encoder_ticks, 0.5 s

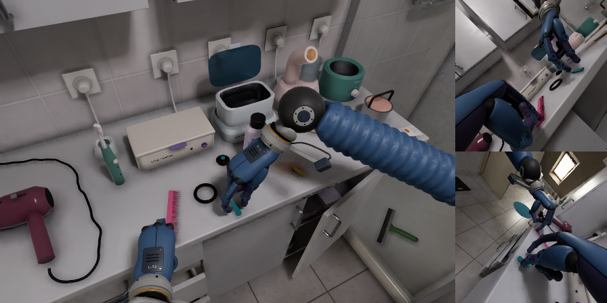R joints 25 18 -40 102 56 -78 -39, 588 33 34, 0 4 -100, 9 99 4, 0, tips 22 53 143, 23 91 142, 7 34 81, -9 31 71. L joints -4 41 -26 116 4 -20 31, 594 220 16, 53 -24 -81, -74 34 -58, 0, tips 22 -47 90, 15 -43 143, 7 -35 80, -9 -31 70. Torso joints 466. Camera 301 267 599, 57 -35 -74, -52 -86 1
2327,2252,1598,3211,2680,1162,1601,0,22,53,143,23,91,142,7,34,81,-9,31,71,1998,2519,1755,3364,2094,1816,2405,0,22,-47,90,15,-43,143,7,-35,80,-9,-31,70,466

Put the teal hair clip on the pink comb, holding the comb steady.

2313,2249,1598,3196,2673,1177,1582,0,22,54,143,23,90,142,6,34,80,-9,31,71,1999,2518,1753,3361,2095,1815,2404,0,22,-47,90,16,-37,140,7,-35,80,-9,-31,71,466
